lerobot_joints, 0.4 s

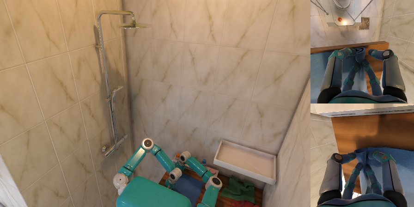R joints 83 22 -59 79 -97 85 25, 493 36 39, 1 29 -96, -70 -68 -21, 30, tips 0 -28 123, 28 0 124, 0 15 126, -7 0 123. L joints 116 23 -93 112 -71 79 -120, 297 31 39, 0 27 -96, -70 69 19, 30, tips 0 28 123, 28 0 123, 0 -15 126, -7 0 123. Torso joints 330. Base. Camera -615 -357 1357, 77 42 -49, 47 -88 0
{"right_j1.pos": 83.4, "right_j2.pos": 21.8, "right_j3.pos": -59.0, "right_j4.pos": 78.8, "right_j5.pos": -96.6, "right_j6.pos": 84.6, "right_j7.pos": 25.3, "right_grip.pos": 24, "right_thumb_x.pos": 0.0, "right_thumb_y.pos": -28.0, "right_thumb_z.pos": 123.4, "right_index_x.pos": 28.0, "right_index_y.pos": 0.0, "right_index_z.pos": 123.5, "right_middle_x.pos": 0.0, "right_middle_y.pos": 15.5, "right_middle_z.pos": 125.8, "right_ring_x.pos": -6.8, "right_ring_y.pos": 0.0, "right_ring_z.pos": 123.0, "left_j1.pos": 116.4, "left_j2.pos": 22.6, "left_j3.pos": -93.3, "left_j4.pos": 112.2, "left_j5.pos": -70.6, "left_j6.pos": 79.4, "left_j7.pos": -119.7, "left_grip.pos": 24, "left_thumb_x.pos": 0.0, "left_thumb_y.pos": 28.1, "left_thumb_z.pos": 123.1, "left_index_x.pos": 28.1, "left_index_y.pos": 0.0, "left_index_z.pos": 123.3, "left_middle_x.pos": 0.0, "left_middle_y.pos": -15.0, "left_middle_z.pos": 126.2, "left_ring_x.pos": -7.2, "left_ring_y.pos": 0.0, "left_ring_z.pos": 123.4, "t1.pos": 329.9, "forward.pos": 0.0, "left.pos": 0.0, "turn_left.pos": 0.0}

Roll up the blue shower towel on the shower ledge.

{"right_j1.pos": 81.0, "right_j2.pos": 24.1, "right_j3.pos": -57.7, "right_j4.pos": 81.6, "right_j5.pos": -96.4, "right_j6.pos": 82.5, "right_j7.pos": 24.6, "right_grip.pos": 12, "right_thumb_x.pos": 0.0, "right_thumb_y.pos": -27.8, "right_thumb_z.pos": 123.4, "right_index_x.pos": 27.9, "right_index_y.pos": 0.0, "right_index_z.pos": 123.6, "right_middle_x.pos": 0.0, "right_middle_y.pos": 10.1, "right_middle_z.pos": 123.8, "right_ring_x.pos": -5.7, "right_ring_y.pos": 0.0, "right_ring_z.pos": 122.5, "left_j1.pos": 117.1, "left_j2.pos": 18.8, "left_j3.pos": -93.9, "left_j4.pos": 108.6, "left_j5.pos": -69.2, "left_j6.pos": 82.0, "left_j7.pos": -119.9, "left_grip.pos": 12, "left_thumb_x.pos": 0.0, "left_thumb_y.pos": 27.7, "left_thumb_z.pos": 123.6, "left_index_x.pos": 28.2, "left_index_y.pos": 0.0, "left_index_z.pos": 123.6, "left_middle_x.pos": 0.0, "left_middle_y.pos": -8.3, "left_middle_z.pos": 123.0, "left_ring_x.pos": -5.8, "left_ring_y.pos": 0.0, "left_ring_z.pos": 122.6, "t1.pos": 329.9, "forward.pos": 0.0, "left.pos": 0.0, "turn_left.pos": 0.0}
